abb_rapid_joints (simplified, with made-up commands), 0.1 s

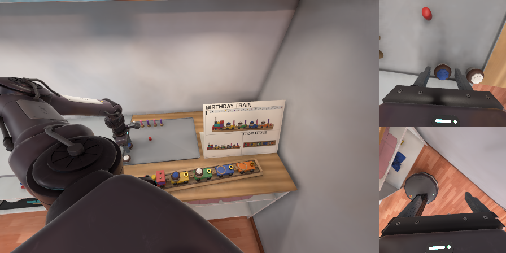R joints 26 121 -29 144 -67 17 133, 264 -360 272, 0 0 -100, 0 -100 0, 110. L joints 74 98 -120 82 -45 8 39, 224 632 29, 0 0 -100, -60 -80 0, 61. Torso joints 772. Base. Head 42 48. Camera 111 55 721, 49 45 -74, 67 -74 0
T_ROB_R: MoveAbsJ [26.3,121.3,-29.1,144.1,-67.5,16.7,132.5], v10, fine, tool0;
T_ROB_R: g_MoveTo 110.0;
T_ROB_L: MoveAbsJ [73.9,98.3,-119.8,81.6,-44.9,8.3,39.0], v10, fine, tool0;
T_ROB_L: g_MoveTo 60.8;
Set_torso [771.8];
Set_base [0.0,0.0,0.0];
Set_head [42.4,48.0];

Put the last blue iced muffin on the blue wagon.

T_ROB_R: MoveAbsJ [26.3,121.2,-29.0,144.1,-67.5,16.7,132.5], v10, fine, tool0;
T_ROB_L: MoveAbsJ [73.8,98.2,-119.8,81.4,-44.9,8.4,39.0], v10, fine, tool0;
T_ROB_L: g_MoveTo 33.8;
Set_base [0.0,-0.1,0.0];
